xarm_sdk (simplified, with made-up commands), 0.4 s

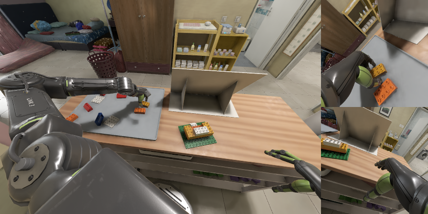R 391 -241 72, 15 39 -91, 91 31 29, 96, tips 15 -12 123, 21 106 124, 4 106 125, -13 107 122, -28 104 102. L 434 397 34, 1 0 -100, -98 -20 -1, 27, tips 15 -18 124, 15 -75 125, 6 -43 74, -10 -41 66, -21 -39 60. Base. Head 33 47. Camera 87 44 510, 57 38 -73, 55 -84 0
right.set_servo_cartesian([391.0, -240.8, 72.2, 162.6, -17.6, 114.4])
right.set_gripper_position(850)
right.move_thumb(15.0, -12.0, 123.1)
right.move_index(21.1, 105.7, 124.2)
right.move_middle(4.0, 106.3, 125.3)
right.move_ring(-12.5, 106.7, 121.6)
right.move_little(-28.2, 104.4, 102.2)
left.set_servo_cartesian([433.6, 396.9, 34.1, -179.2, 0.0, -78.3])
left.set_gripper_position(238)
left.move_thumb(15.5, -17.5, 124.2)
left.move_index(15.5, -75.4, 125.2)
left.move_middle(6.1, -43.4, 73.9)
left.move_ring(-9.8, -40.6, 65.6)
left.move_little(-21.1, -38.7, 59.8)
base.move(0.0, 0.0, 0.0)
head.move(33.4, 46.9)

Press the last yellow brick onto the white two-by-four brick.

right.set_servo_cartesian([391.0, -240.8, 72.2, 162.5, -17.6, 114.4])
left.set_servo_cartesian([433.4, 397.4, 32.7, -179.2, 0.0, -78.3])
left.set_gripper_position(189)
left.move_thumb(15.4, -23.5, 124.2)
left.move_index(15.5, -70.4, 125.2)
left.move_middle(6.1, -43.7, 73.3)
left.move_ring(-9.7, -40.6, 65.1)
left.move_little(-20.8, -38.6, 59.8)
